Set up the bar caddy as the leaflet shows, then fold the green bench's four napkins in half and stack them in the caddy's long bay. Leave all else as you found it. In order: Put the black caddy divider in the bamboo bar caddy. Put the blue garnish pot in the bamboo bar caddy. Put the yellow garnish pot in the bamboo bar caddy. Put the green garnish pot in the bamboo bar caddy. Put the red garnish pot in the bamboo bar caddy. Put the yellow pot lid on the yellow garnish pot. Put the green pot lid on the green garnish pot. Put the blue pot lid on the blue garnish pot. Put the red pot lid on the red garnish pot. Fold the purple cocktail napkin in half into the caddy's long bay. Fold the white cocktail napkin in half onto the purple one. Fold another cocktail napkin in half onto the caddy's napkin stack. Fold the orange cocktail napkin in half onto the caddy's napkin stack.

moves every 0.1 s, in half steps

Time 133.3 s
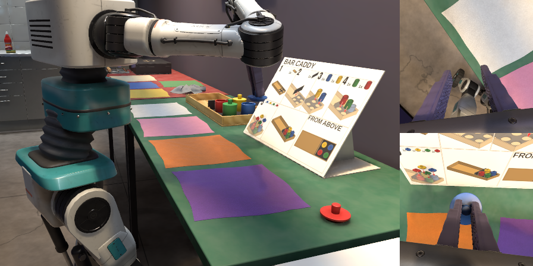C517 R538549509525597507529500404016e525508430 L418543626500600500599500488050e349507623

R474494598501474499500
R474494598501474499500e519482581 Le499500501
R475494596501474499500e512478576
R482496598503474500500e508486578
R489500596501474501500
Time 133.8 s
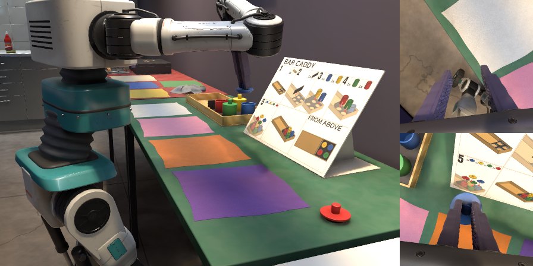C517 R532548536522597513551500414016e530505454 L418543626500600500599500488050e349507623

R501500596500478500500
R508502595501480499500
R515504596503482500500
R523508596501482499500
R529510596501482499500
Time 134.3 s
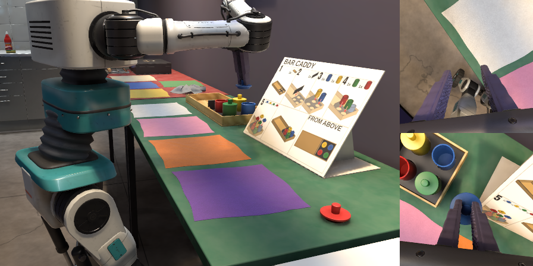C517 R536550562519597516567499425016e528504477 L418543626500600500599500488050e349508623

R530508595503482497500
R530508595503482497500
R529510593501482499500
R527520586501484499500
R524530572504486499500
